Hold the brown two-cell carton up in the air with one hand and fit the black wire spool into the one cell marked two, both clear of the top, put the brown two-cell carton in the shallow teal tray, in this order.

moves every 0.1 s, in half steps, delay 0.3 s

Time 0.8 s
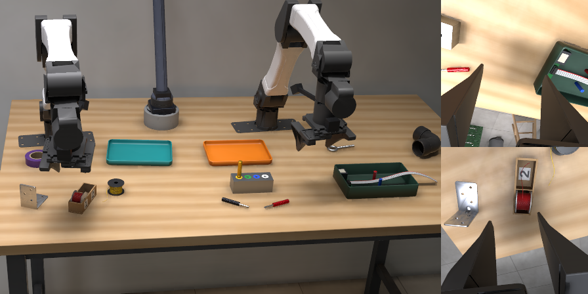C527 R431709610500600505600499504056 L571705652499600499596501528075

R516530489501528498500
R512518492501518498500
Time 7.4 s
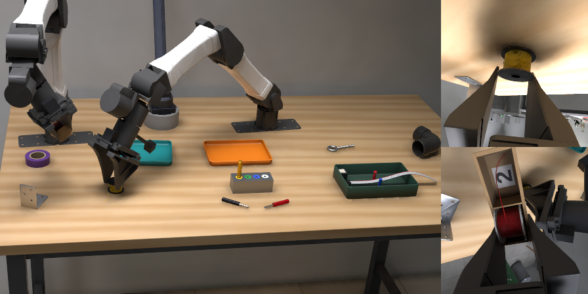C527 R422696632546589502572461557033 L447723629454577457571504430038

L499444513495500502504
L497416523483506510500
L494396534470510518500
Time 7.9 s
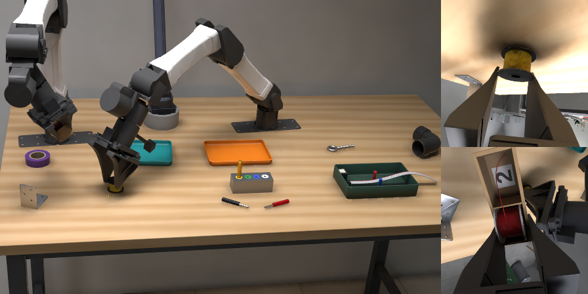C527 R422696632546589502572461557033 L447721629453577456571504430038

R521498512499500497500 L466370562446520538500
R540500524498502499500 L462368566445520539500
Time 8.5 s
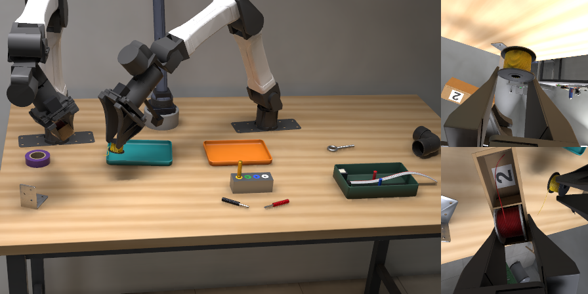C527 R424696634546589503571461559033 L446700646438559448562497422038

R581500549 L463414560447514540500
R570500540497512501500 L464426552449514541500
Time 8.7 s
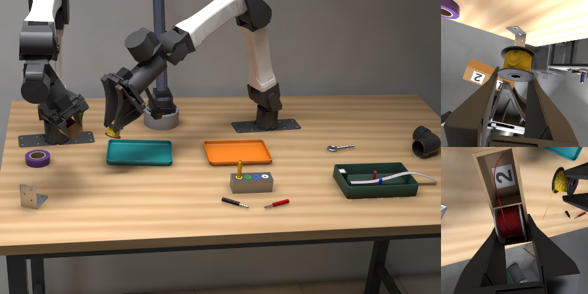C527 R430696638546589503570461560033 L444692653430547446558493419038

R557500529 L463440538452516540500
R544500519 L466450529457516538500
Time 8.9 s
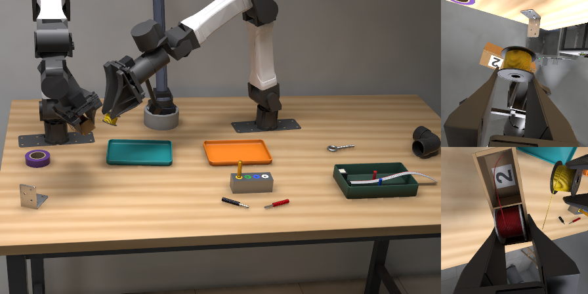C527 R438696644546589503569461561033 L441686661423534446554488417038

R529500508 L471456516461514533500
L475462511467512529500
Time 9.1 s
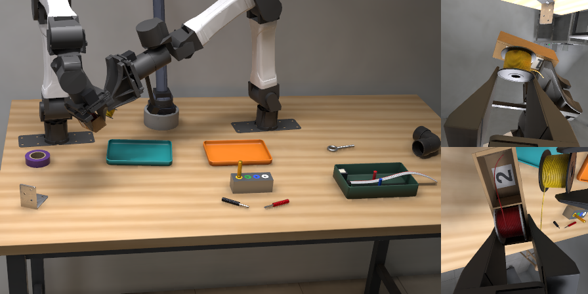C527 R442696648546589503570461561033 L439684665420526446552485416038

R511498500
hold
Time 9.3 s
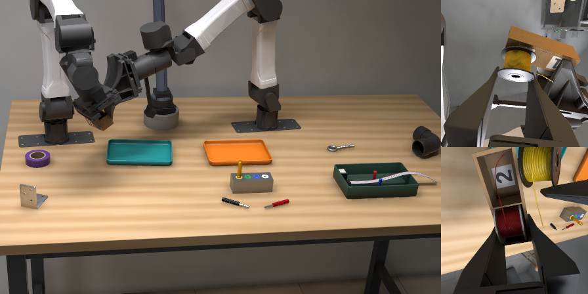C527 R446696650546589502570463560033 L437683668416514448549480415038

hold
hold
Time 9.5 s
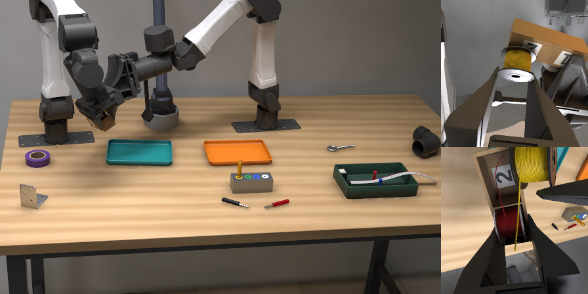C527 R447696650545589500571464560033 L436683669415508448549477416038

hold
hold
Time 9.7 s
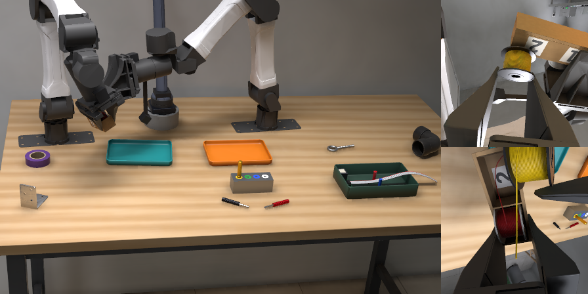C527 R447696650545589499572464559033 L435681669414502449549476416038

L493496501
L484494493492504503500
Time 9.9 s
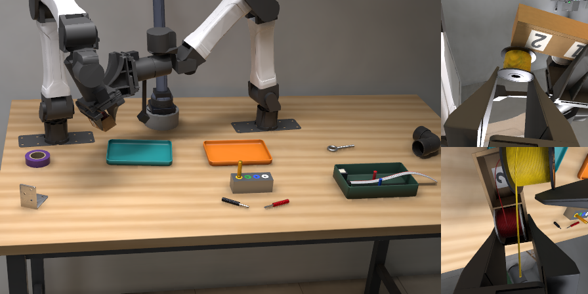C527 R447696650545589499573464558033 L435680669413500450549475416038

L473492486489508504500
L470488484487510505500
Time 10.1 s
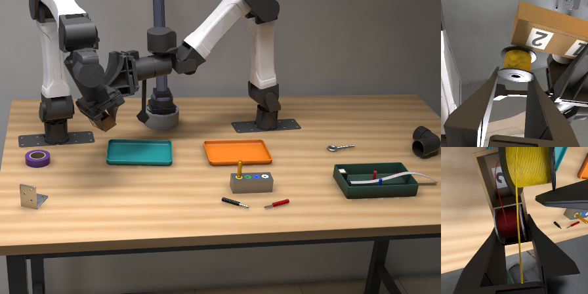C527 R448696650545589499573464558033 L435679669413499450549475416038

L470486489487512505500
L476488494489510506500
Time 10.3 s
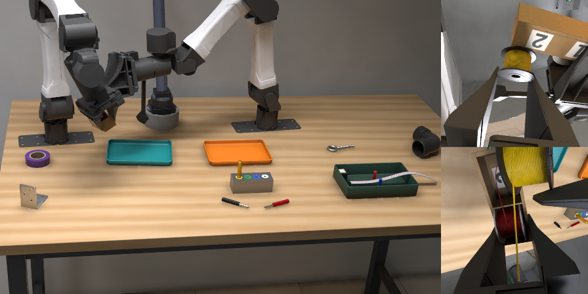C527 R447696649544590498573465559033 L434680668414499450549474417038

L482488496
L488490497492506503500
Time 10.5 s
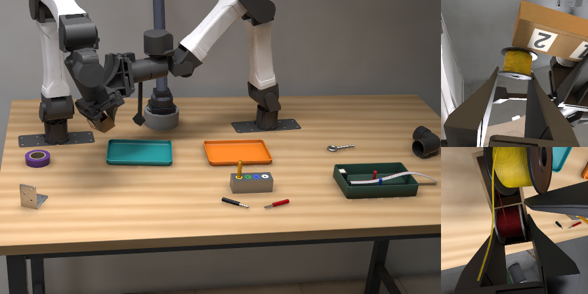C527 R447696649544590498573466559033 L432680666413498451548473416038

hold
hold
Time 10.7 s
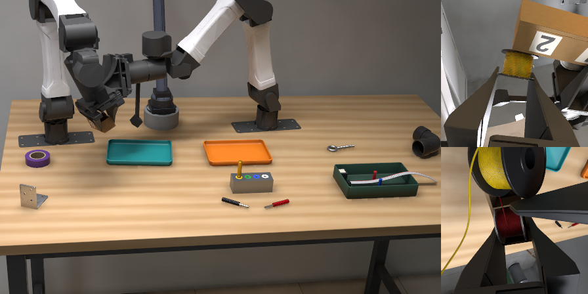C527 R447696649545589498573465559033 L431680666412496453546472416038

hold
R504498511509498491500 L496492498492504508500
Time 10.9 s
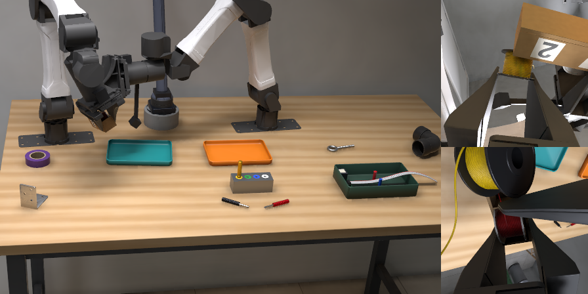C527 R448696649545589499573464558033 L430680666411496454545471416038

R502498514514492482500 L495492496488504512500
R506496516518490475500 L496492494486506518500
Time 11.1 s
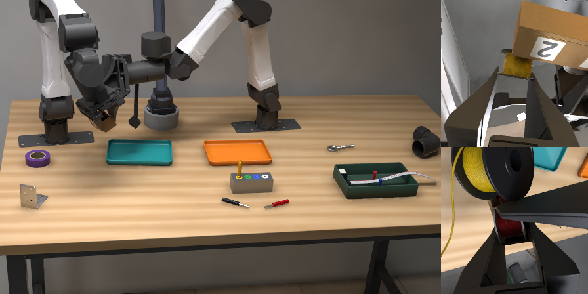C527 R448696649545589499573464558033 L430679666411495454545471416038

R508496517519486471500 L498490495484508521500
R511492516517486472500 L500484496485508524500
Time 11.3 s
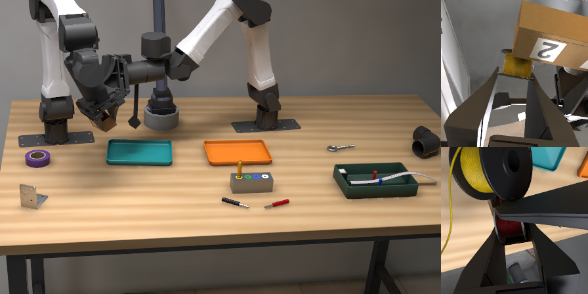C527 R448696649547588500572461557033 L430680665411494454545470416038

R511492516516488474500 L500482500488508521500
R510492513
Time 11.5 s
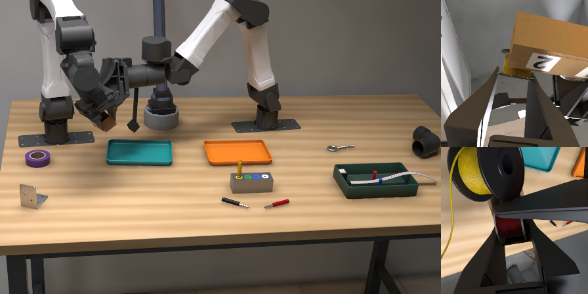C527 R447696650552586504569456557033 L430681664411490455545470416038

L500478504
R508494508504494491500
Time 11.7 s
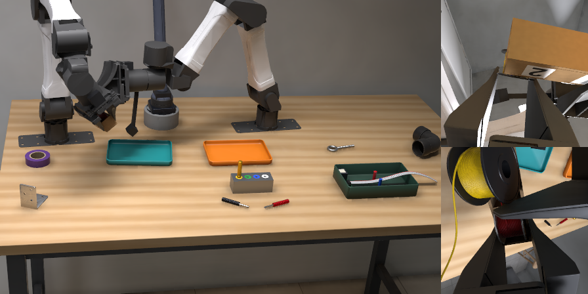C527 R448696650555583507566451557033 L430682664411487456546469416038

hold
L498494504498502505500
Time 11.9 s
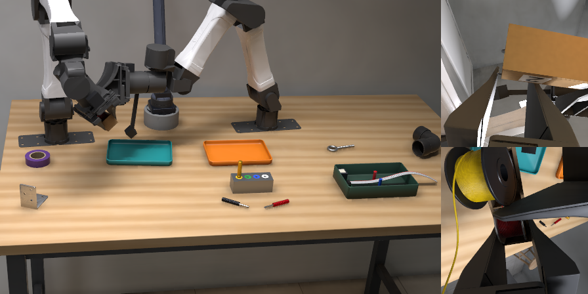C527 R448696651558581510564447556033 L430681664411483458545469416038

hold
L504496502502504505500
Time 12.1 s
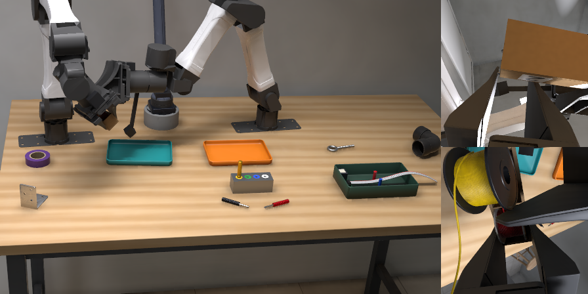C527 R448696651559580512562445556033 L430680664411481458546469417038

L510496502504506506500
L509496500
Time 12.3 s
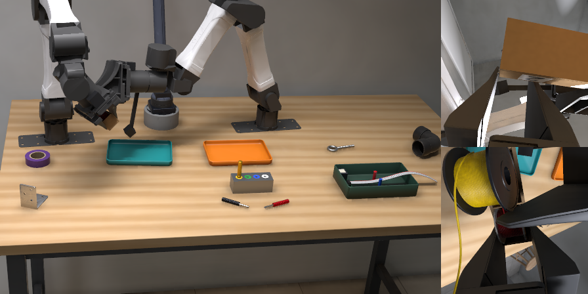C527 R449696651560579512562445557033 L430680664411481458546469417038

L505496498504506506500
L501494498
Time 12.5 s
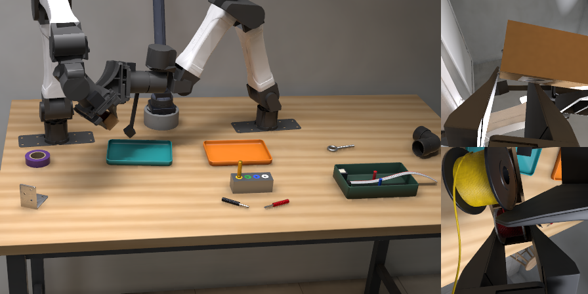C527 R449696651560579512562445557033 L430680664411481459546469416038

L502498501499506508500
L507500503494506515500
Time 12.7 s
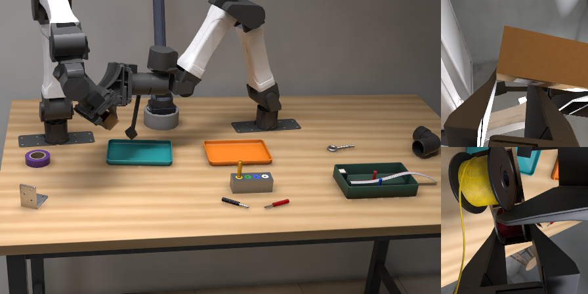C527 R449696651560579512562445557033 L431681663411481459545471416038

L514500508488510523500
L519502511487510525500
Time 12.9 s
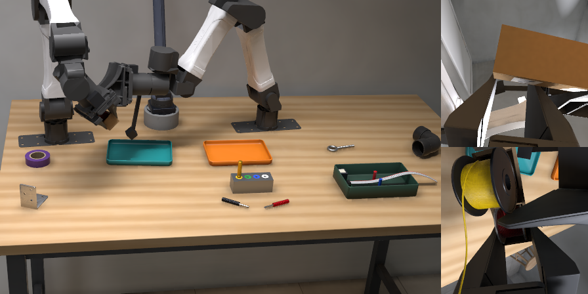C527 R449696651560579512562445557033 L432680663411481459545472415038

L521502512
L519502513494506513500
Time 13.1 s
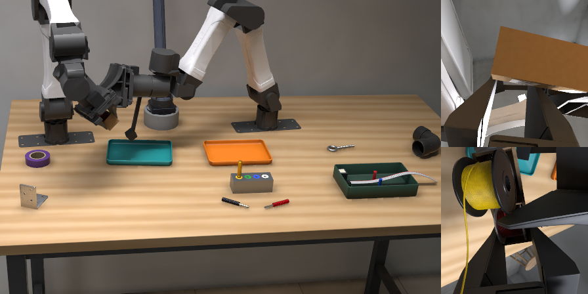C527 R449696651560579512561445557033 L432681663411477461545471415038

L517502510498502505500
L512500507
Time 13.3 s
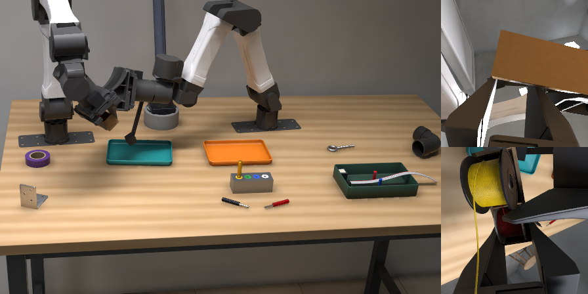C527 R449696651560579511561446558033 L434682663412472463545471416038

R500498504 L507502503
hold
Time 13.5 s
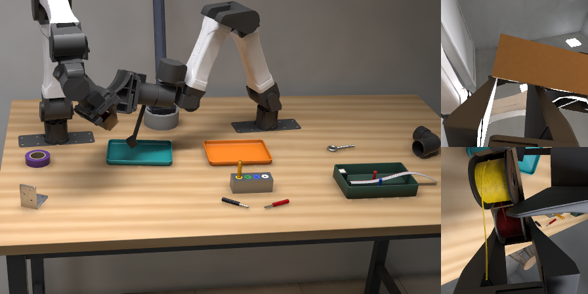C527 R449696651560579512561445558033 L435683664412470464545471415038

hold
L500506496509494484500
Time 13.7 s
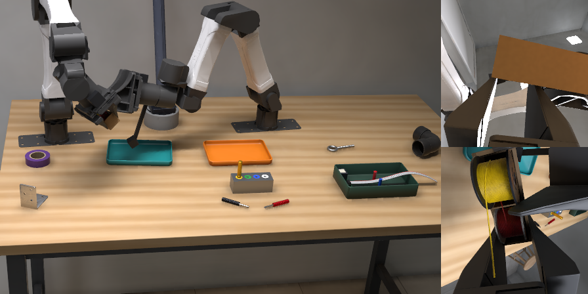C527 R449695651561578512560444557033 L436683664412468464545471416038

L497508492514488469500
L496512489521484457500
L497520483524480450500
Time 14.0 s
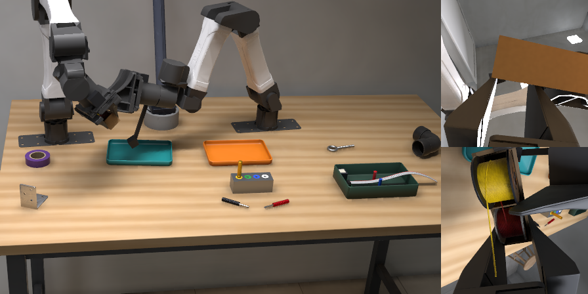C527 R449695651561578512560444557033 L436683664412468464545471416038

L503532484525480448500
L506540485524480450500
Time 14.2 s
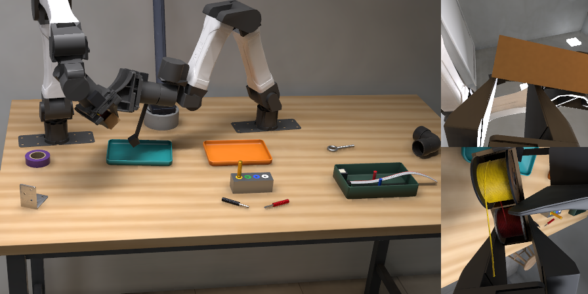C527 R449695652561578513560443556033 L436682665411472463544471415038

L512538488518484460500
L513536490
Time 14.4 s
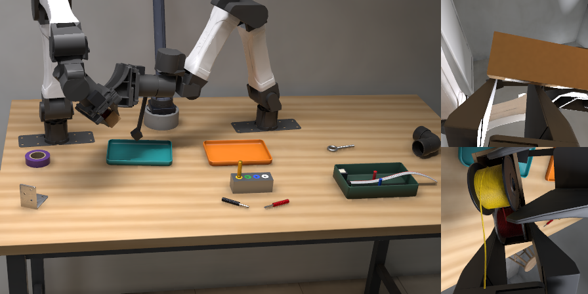C527 R449695653562577514560442555033 L435680664410481460544471415038

hold
hold
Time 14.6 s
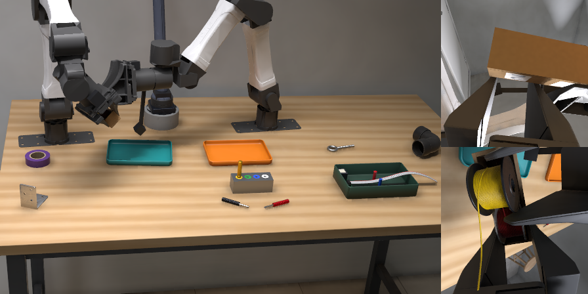C527 R449695653562577514560442555033 L434681664410493456544472415038

L513520501500498500500
L511510509494506515500
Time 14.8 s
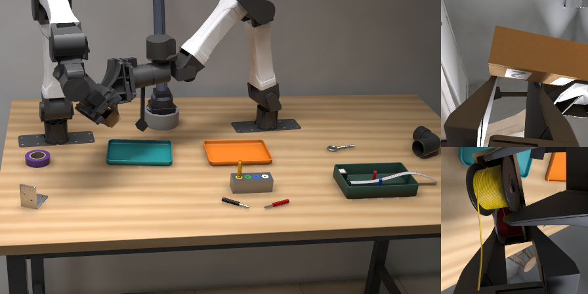C527 R449695653562577514560442555033 L434682664411499454544472415038

L514506517490510524500
L510498522489514530500
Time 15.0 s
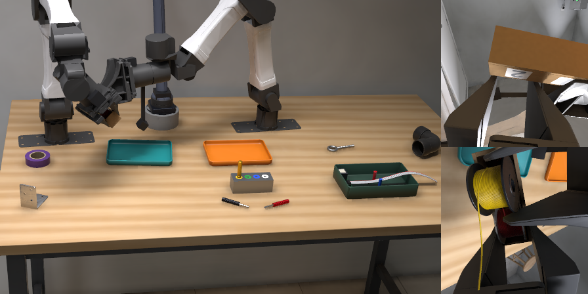C527 R450695652562577514559442556033 L434682663411501454544471415038

L506488520491514526500
L506492516
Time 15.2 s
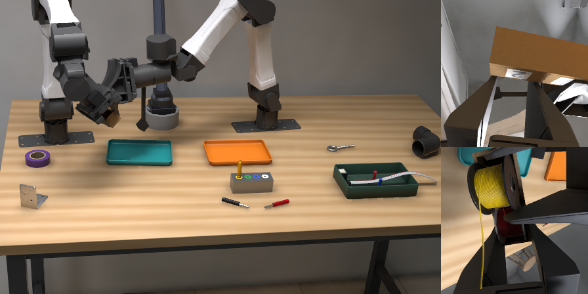C527 R450695652562577514559442556033 L435683664411498454545471416038

L503494512
hold
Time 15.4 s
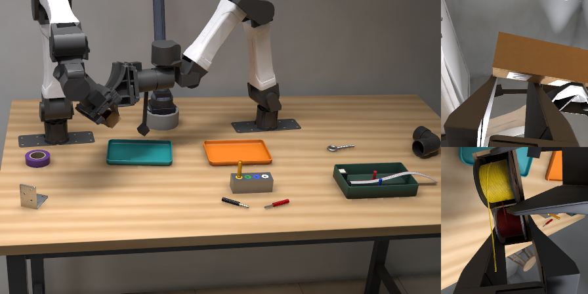C527 R450695652562577514560442556033 L436684664411492456545471416038

hold
hold
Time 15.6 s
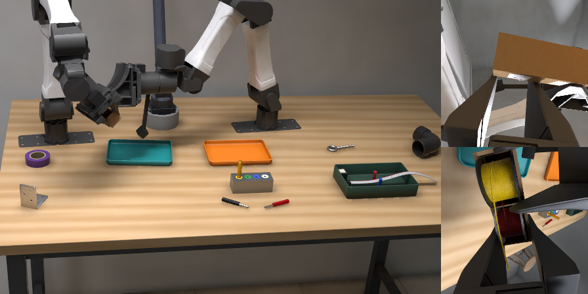C527 R450694653563577515559441555033 L437683666410485458544471415038

L498502505501502503510
L498502505501502503506
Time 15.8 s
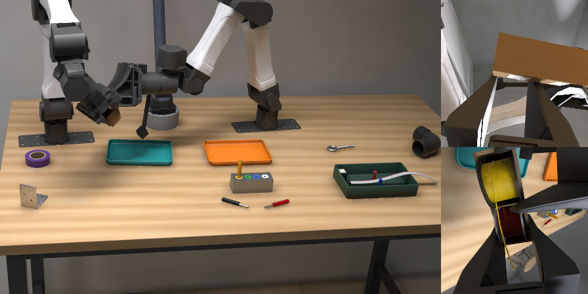C527 R450694653563576515559441554033 L437682666410484459544472415038

hold
hold
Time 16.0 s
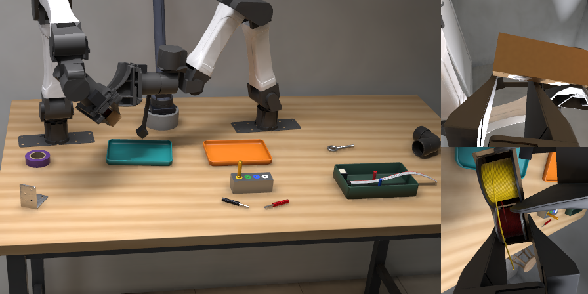C527 R450694653563576515559441554033 L437682666410484459544472415038

L501496503
L508490506500502500500
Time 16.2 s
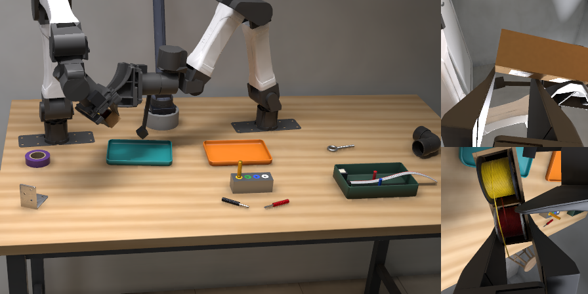C527 R449695652562578514560442555033 L437683666410484459544472414044

L517484510
L535470511
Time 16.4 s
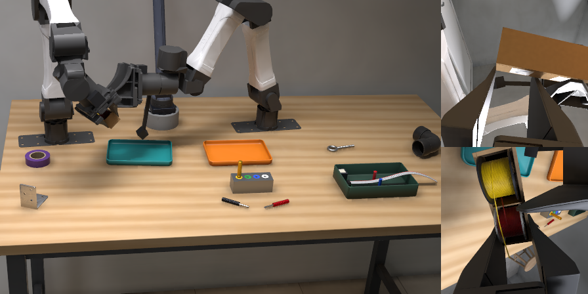C527 R449695652561578513560443556033 L437683666410484459544472414044

R499502497497498501500 L553468508503502499500
R507498510497492503500 L582474503
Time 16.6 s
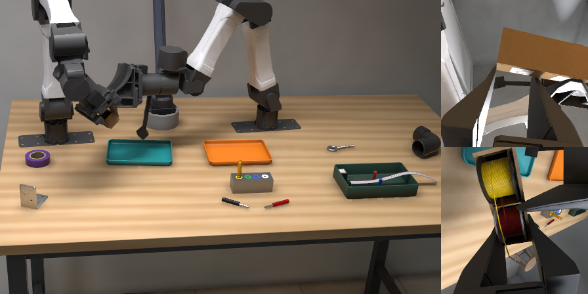C527 R449695652561578513560443556033 L438682667410484459544472415044

R515494520496488505500 L604480498
R522496525491480509500 L620488492
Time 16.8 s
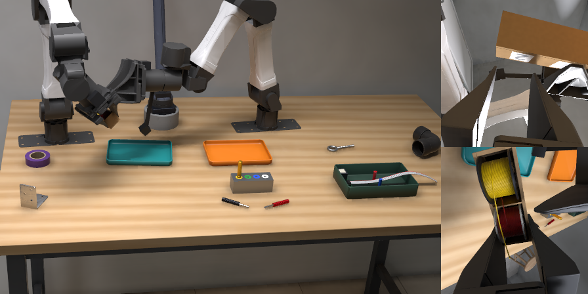C527 R449695652561578513560443556033 L440679667410483459544472415044

R525500528486476516500 L624494487
R523510528483474523500 L625500483
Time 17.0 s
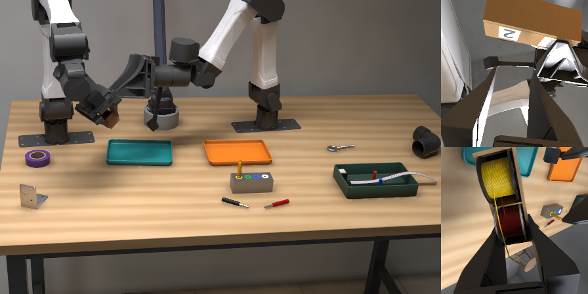C527 R450695653561578514560443557033 L447675666411482458546472416044

R519518530480472526500 L626502481
R519526530479472528500 L623500484503512497500
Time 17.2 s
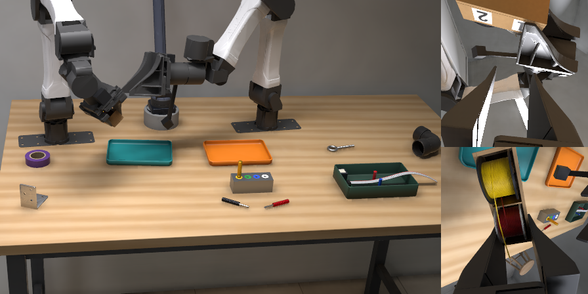C527 R453694655558580517556446563033 L460673664412482456548471417044

R519532530476472529500 L621496488501514498500
R520536529476472529500 L618500491
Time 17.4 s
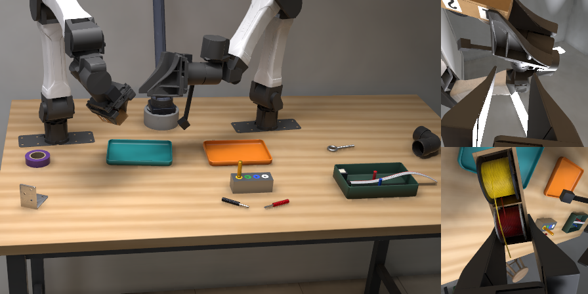C527 R455695659552583518553451570033 L471672660413482455549471418044

R521538527474472528500 L618502491
R522540525474474528500 L616498490501518498500
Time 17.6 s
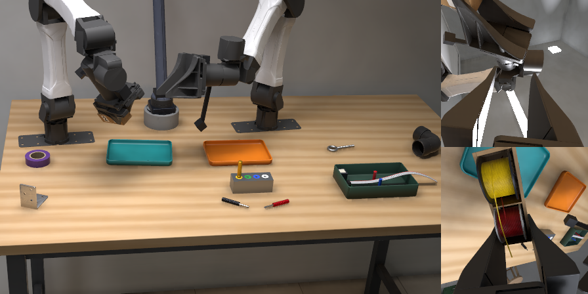C527 R457697662545587519549458577033 L482671657413482454550471418044

R524542524473474527500 L611492490
R525544522473474527500 L597490493
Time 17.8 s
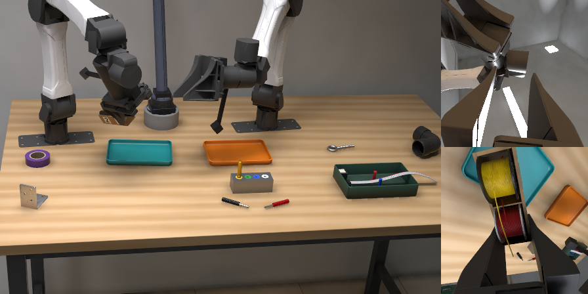C527 R459699665540590519545463581033 L490672655413483453550471418044

R526542520472474525500 L580488498496518498500
R525542518472472525500 L547488508
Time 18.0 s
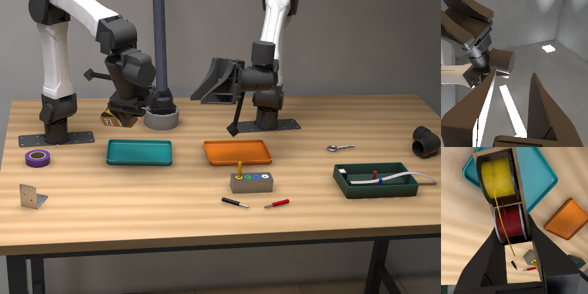C527 R461702668533593517539470587033 L500672652413484453550472418044

R524542515472472523500
R523544512472470523500
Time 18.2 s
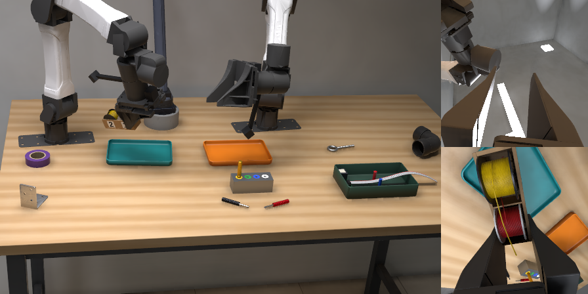C527 R463705671525596515533477591033 L509672650413484453549473417044

R524544510472470523500 L497492512
R523548512474474519500
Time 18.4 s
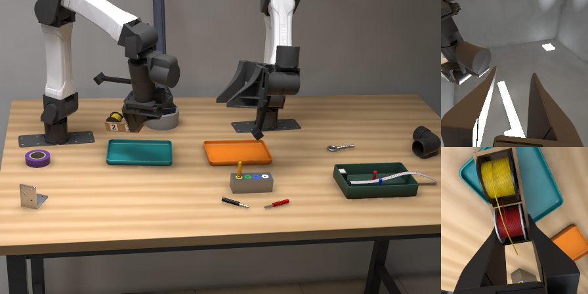C527 R465709674516598510525486596033 L513672649412484456547473416044

R522550514478480516500
R520548513483488510500
